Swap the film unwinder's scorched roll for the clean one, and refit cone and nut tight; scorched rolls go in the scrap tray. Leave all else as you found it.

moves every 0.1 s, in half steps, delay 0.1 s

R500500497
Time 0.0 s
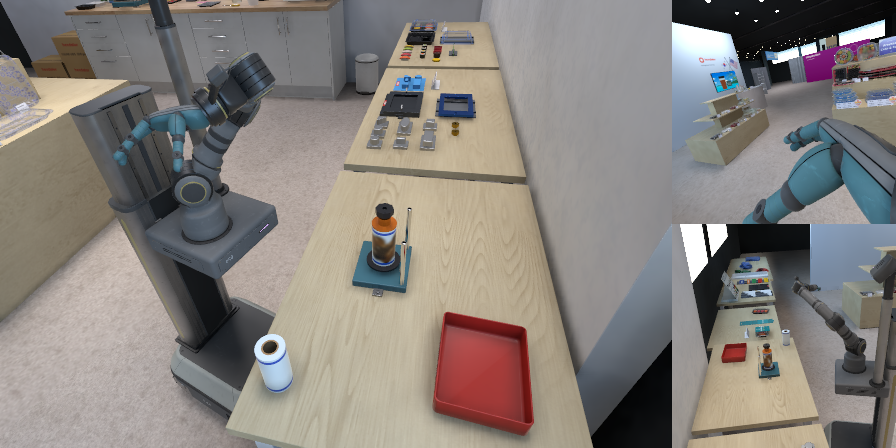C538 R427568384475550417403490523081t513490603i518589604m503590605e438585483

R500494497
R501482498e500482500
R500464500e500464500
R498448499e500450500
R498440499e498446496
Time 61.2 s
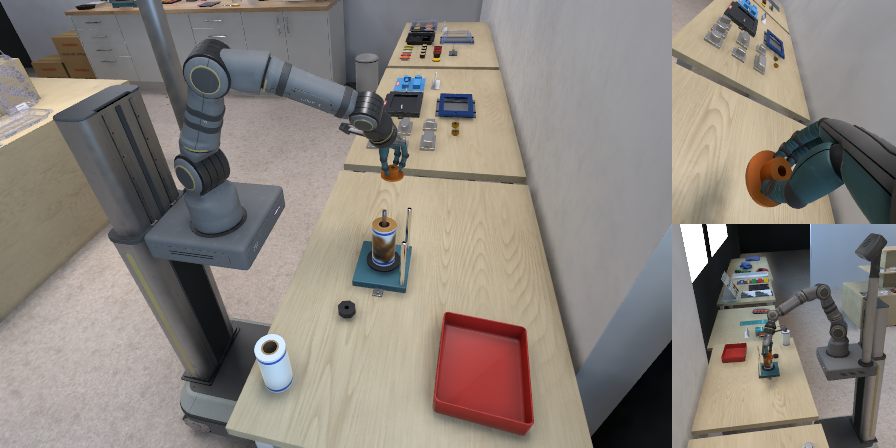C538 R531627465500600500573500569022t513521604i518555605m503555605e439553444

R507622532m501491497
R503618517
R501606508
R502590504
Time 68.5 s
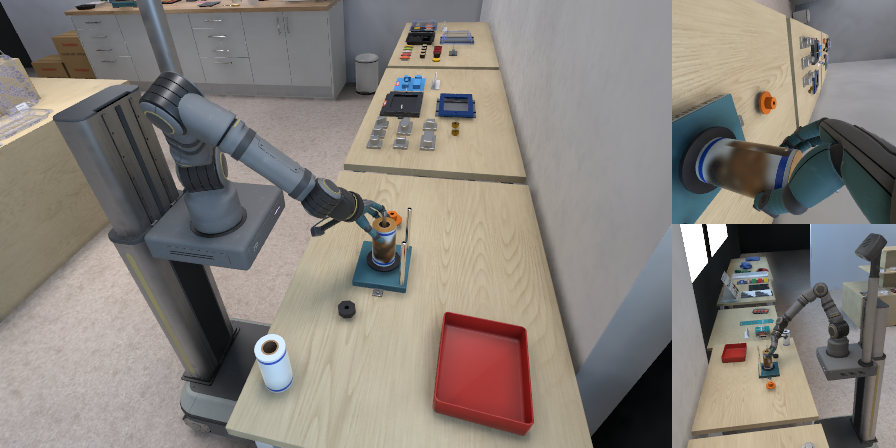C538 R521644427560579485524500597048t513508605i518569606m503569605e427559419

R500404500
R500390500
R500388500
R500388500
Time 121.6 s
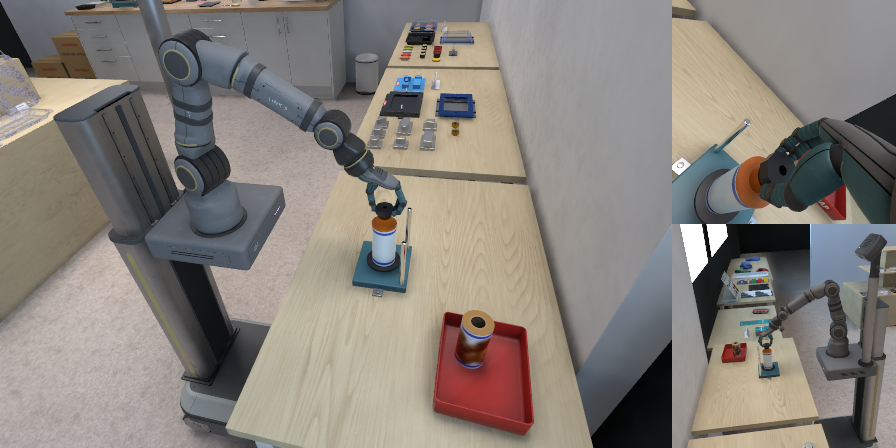C538 R522628427500600500595501468031t512518604i520561605m503562605e428548450

R500500497499592502500
R501498496497604500500
R501498496497614500500
R501498496497624500500
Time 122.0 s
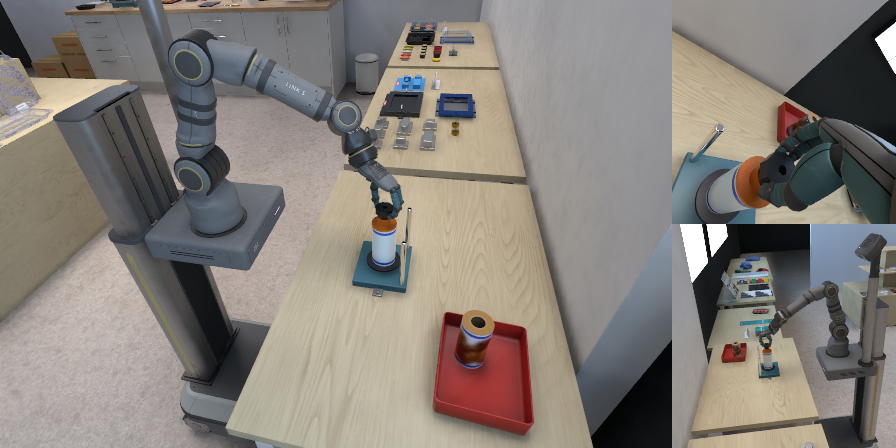C538 R522628427500600501563501422032t513518604i520561605m503562605e431549452

R501498496499630502500
R501498496499630502500
R500498497499630502500
R498498496499630502500
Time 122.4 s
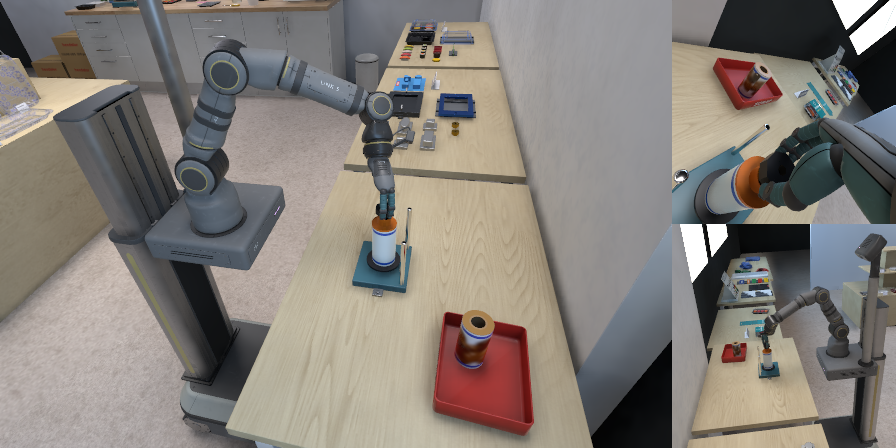C538 R523628427500600501491501400032t513517604i520561605m503562605e446555453

R498498496499630502500
R497498498499622502500
R497498498499604502500
R498498499500578500500
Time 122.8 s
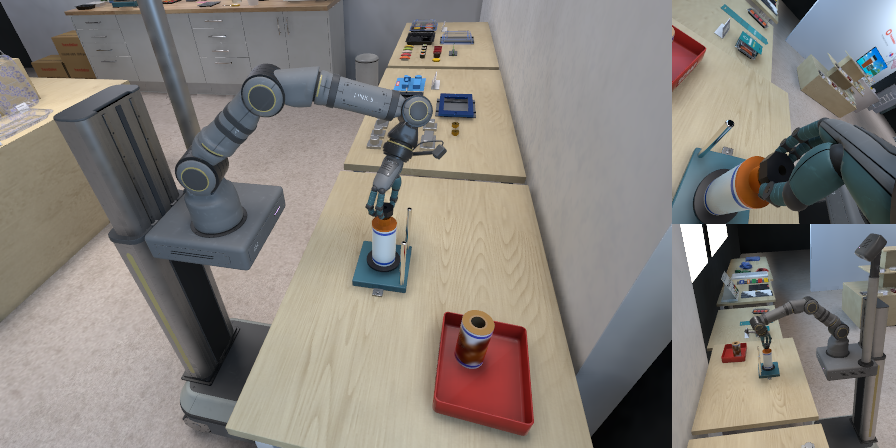C538 R523628427500600500424500435032t513517604i520561605m503562605e462567452

R498498499500546500500
hold
hold
hold
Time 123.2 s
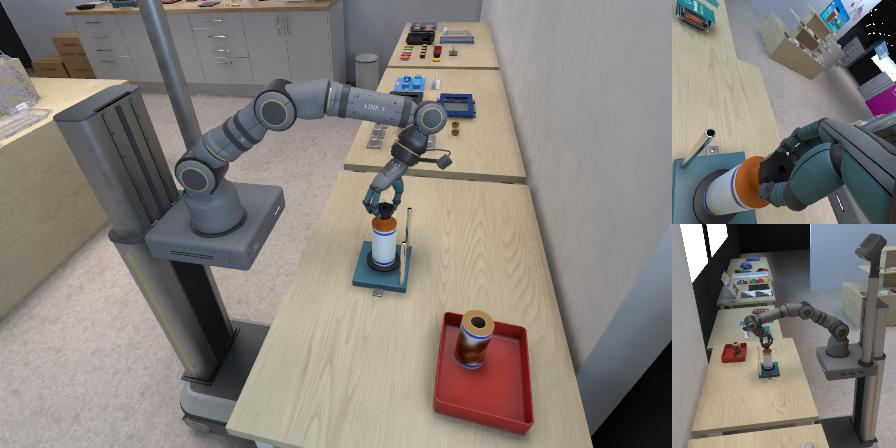C538 R523628426500600500409500458032t514517604i520561605m503562605e468574450

Rt503521494i498486497m501492498
Rt501505499i499497499m500498499
R498498499500496500500t500499500i500501500m500501500
R498498499500490500500t500499500i500501500m500502500
R500498500500466500500t500499500i500502500m500502500
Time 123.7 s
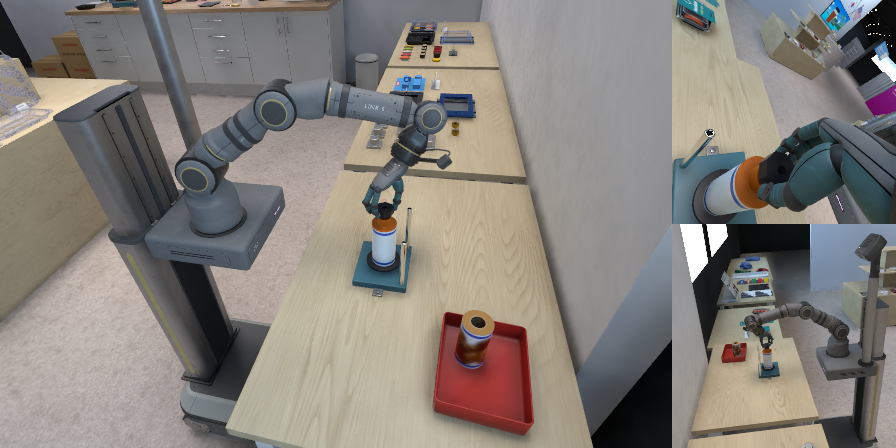C538 R522628426500600500410500457034t514516605i519562605m503563605e468574450

R500500500500436500500t500498500i500502500m500503500
R500500500500406500500t499493500i500506500m500506500
R500498500500386500500i499505500m500505500
R500498500500376500500t499496500i499503500m500502500
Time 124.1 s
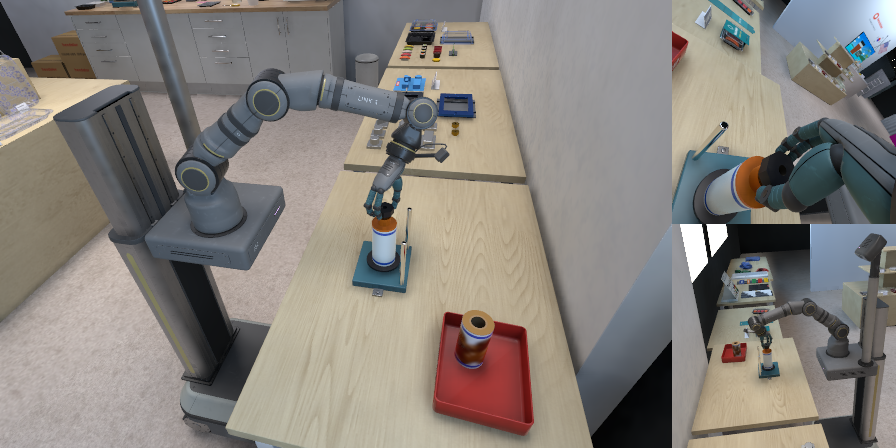C538 R523629427500600500428500431041t514513605i520565605m503566605e463568452

R499498502500372500500t499500500i499500500
R499498502500370500500
R499498502500370500500i499500500
R498500499501372498500t500501500
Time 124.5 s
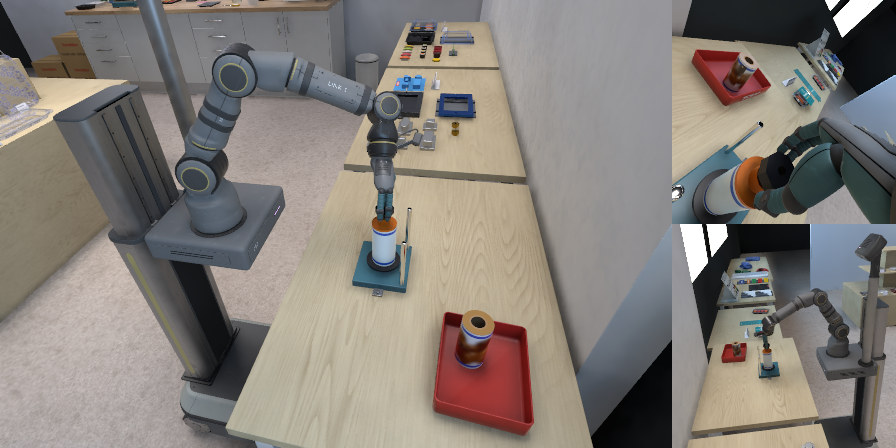C538 R523628427499600500496500400046t513509605i518568605m503568605e447555454

R499500502501374498500
R499500502501384498500
R500500500500396500500
R500500497500406500500
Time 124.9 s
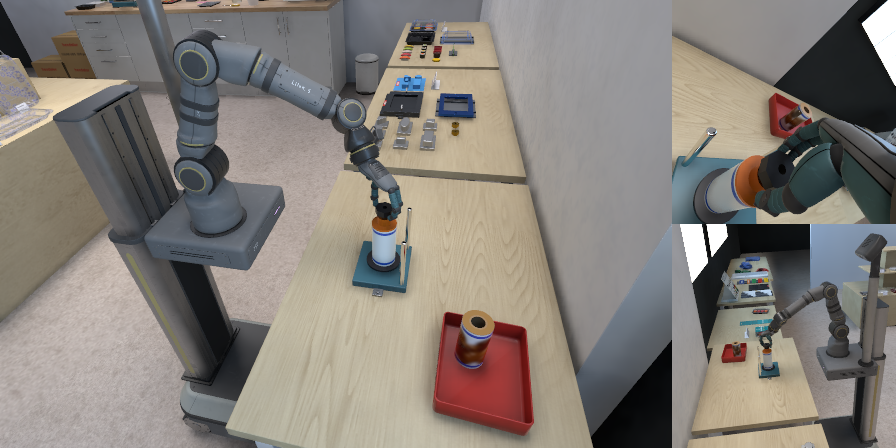C538 R522628427500600500566500425046t513510605i518568605m503568605e432549453

R501498498500414500500
R500498497500420500500
R501498498500422500500
R501500498500414500500
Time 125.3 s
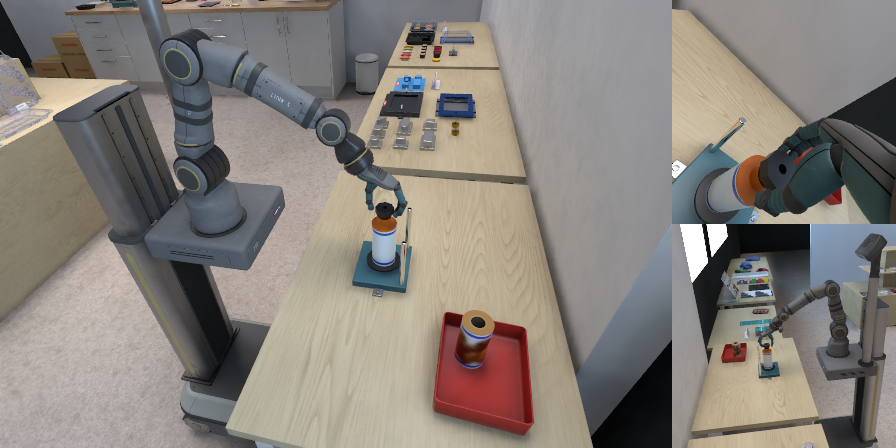C538 R522628427499600500595501469046t513510605i518568605m503568605e428548451

R503498500501404498500e520510450
R503498500501392498500
R501498498502382497500
R500498500503374500500
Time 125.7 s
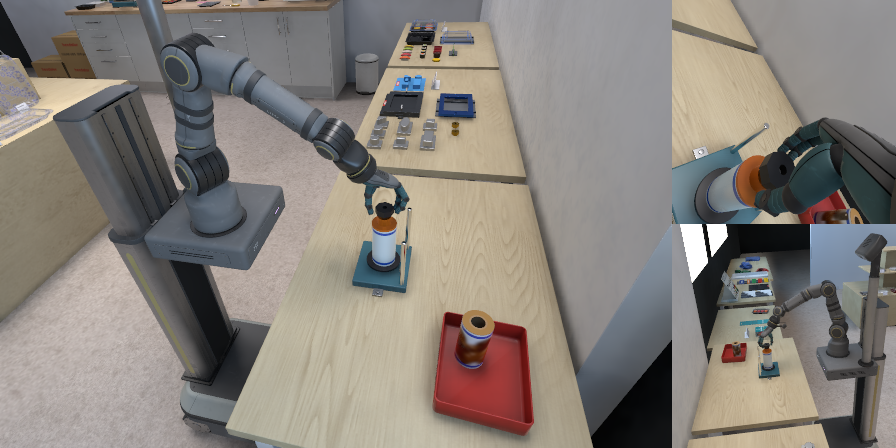C538 R522628427499600499597501523046t513510605i518568605m503568605e431550444

R498500499503370500500
R500500497500370500500
R500502497500370500500
R500502497500370500500
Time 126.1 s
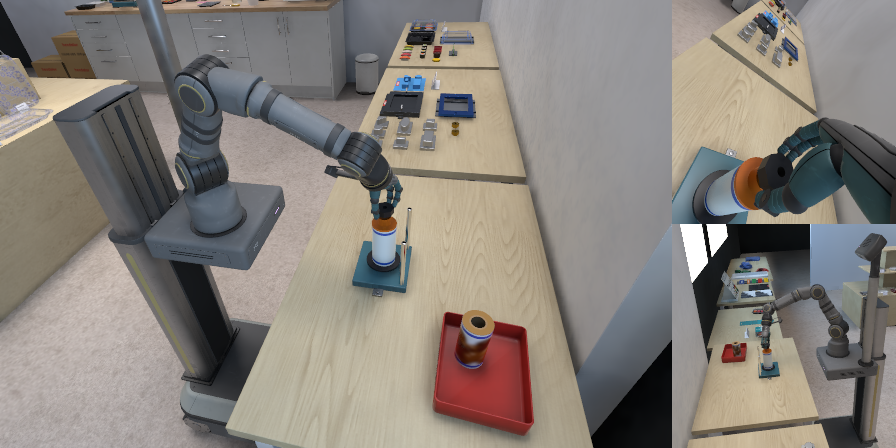C538 R522628427500600500554500584046t513510605i518568605m503568605e441558430

R500502497500370500500
R500500497500380500500
R500498497499400502500
R498498499499428502500
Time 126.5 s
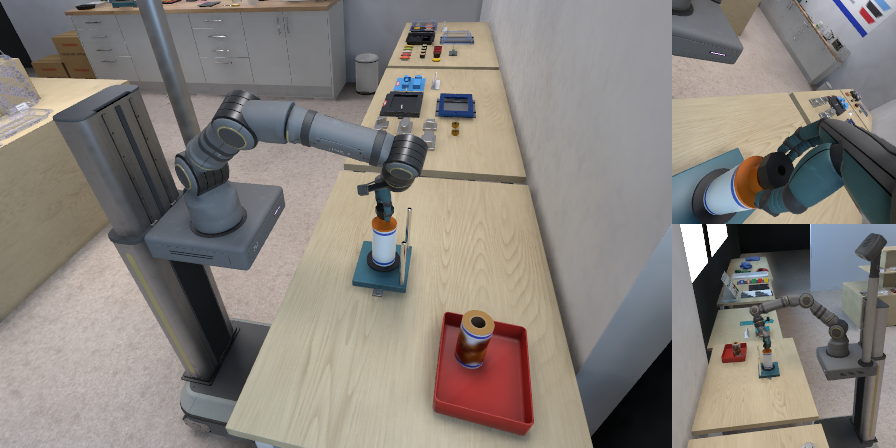C538 R522628427501600500479500598046t513510605i518568605m503568605e456572424

R498498499499460502500
hold
hold
R500500500
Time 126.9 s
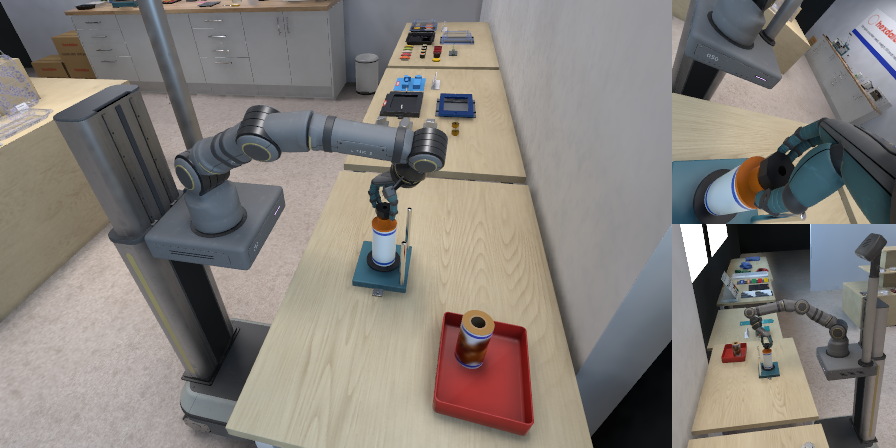C538 R522628426500600500448500586046t513510605i518568605m503568605e463579425

hold
Rt500505500i500495500m500495500
R500498500500502500500t500511500i500489500m500489500
Rt500512500i500488500m500488500
Rt500505500i500495500m500496500
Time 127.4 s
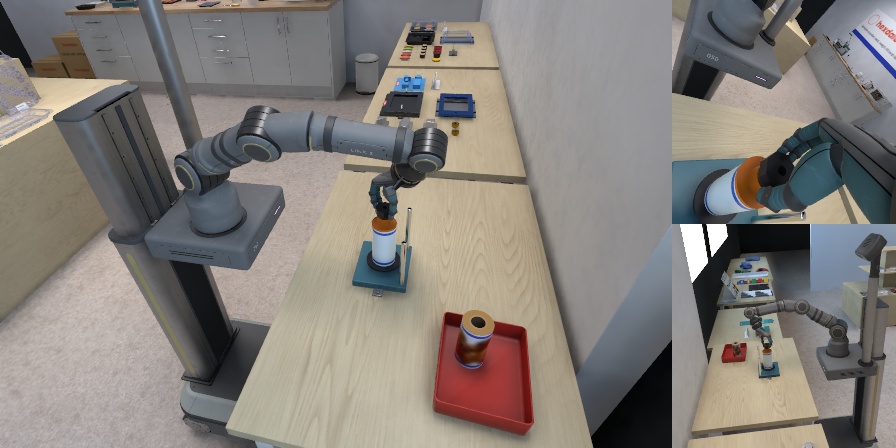C538 R522628427500600500449500586036t513515605i518563606m503562605e463579425

R500500500500516500500t500510498i500495499m500499499
R501500498500544500500t501523493i499488496m501496497
R500500500500578500500t503532488i499481494m501491496
R499498502500604500500t503530489
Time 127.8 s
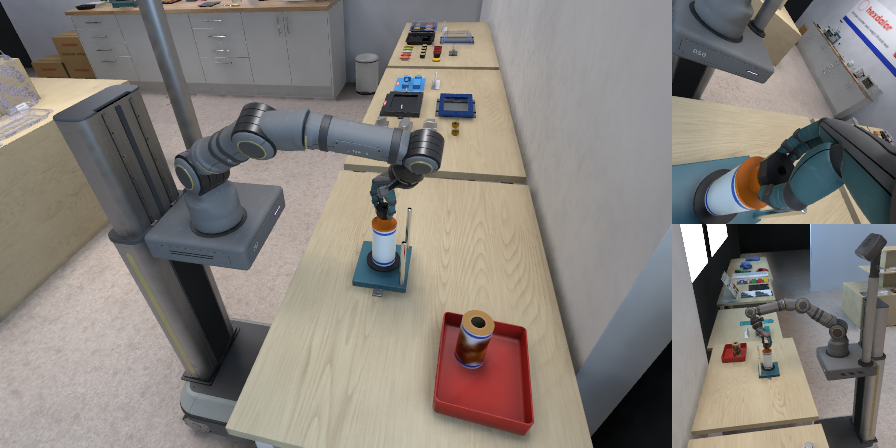C538 R522628426500600500462500593033t513517605i518562605m503562605e461577425

R500498503501620498500t503532488i499478493m500487496
R500498503501628498500t503531489
R500498503501630498500
R502498501500630500500m501488497
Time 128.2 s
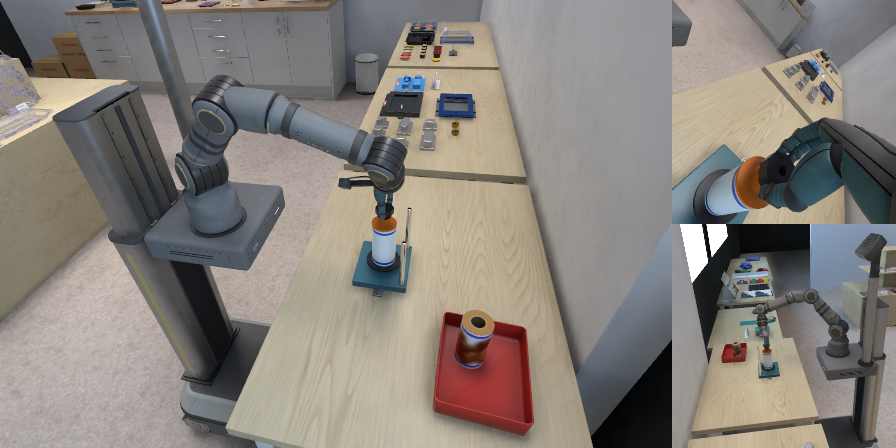C538 R522628427500600500532500595032t513517604i519561605m503561605e447564425

R502498501500628500500
R503498500500628500500
R503498500500624500500
R501500498500614500500
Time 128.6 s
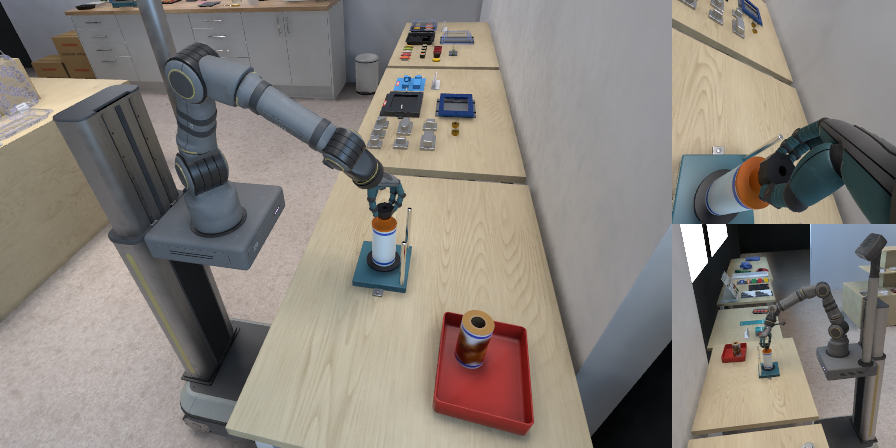C538 R522629427500600500590500544032t512517604i519561605m504562605e434552438

R501500498500604500500
R501500498500592500500
R501500498500584500500t505532489
R501500498499578502500
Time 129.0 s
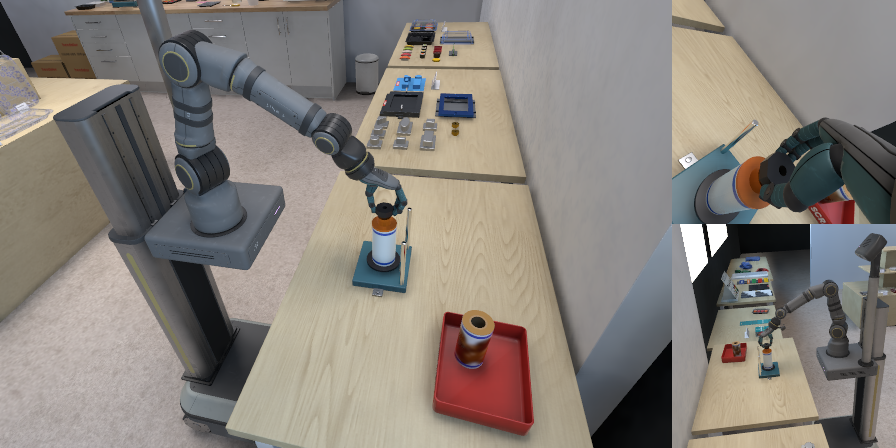C538 R522629427500600501599500483032t512517604i519561605m504562605e428549448

R501500498499580502500
R501500498497588500500
R501498498497596500500
R502498497497610500500e554514513
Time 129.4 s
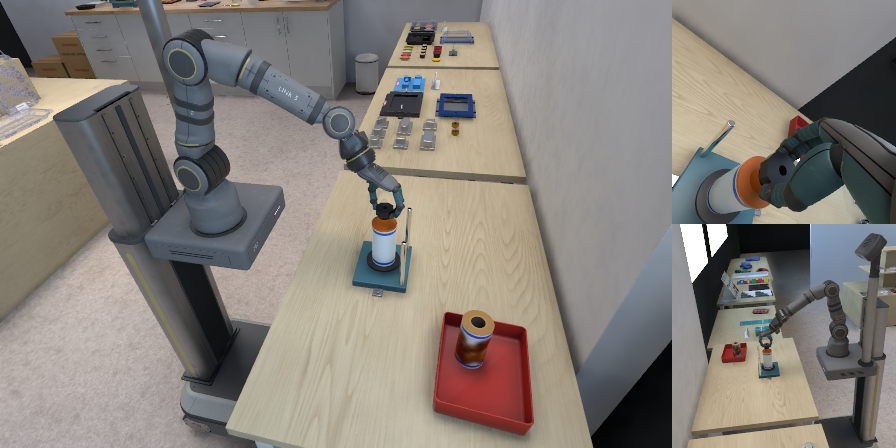C538 R522629427500600501579501438032t512517604i519561605m504562605e429548452

R501498496497620500500
R501498496496628502500
R501498496498630503500
R501500496499630502500
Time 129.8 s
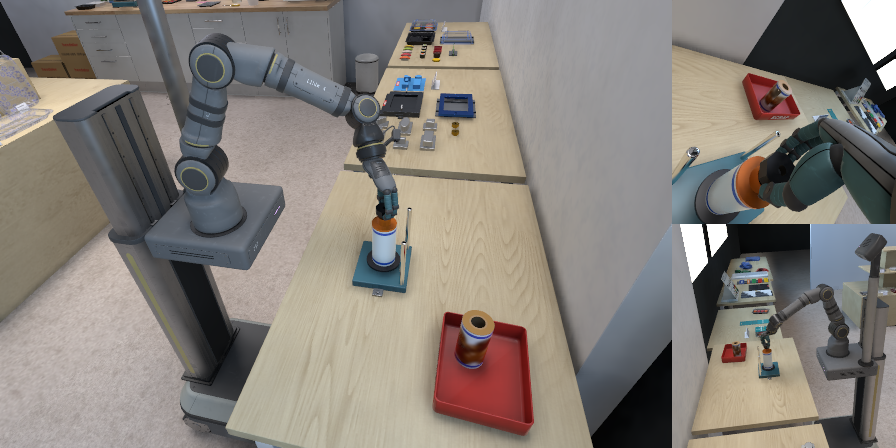C538 R523629427500600501519501402032t513517604i519561605m504562605e440552454

R500500497499630502500
R500500497499628502500
R500500497499628502500
R498498499500612500500
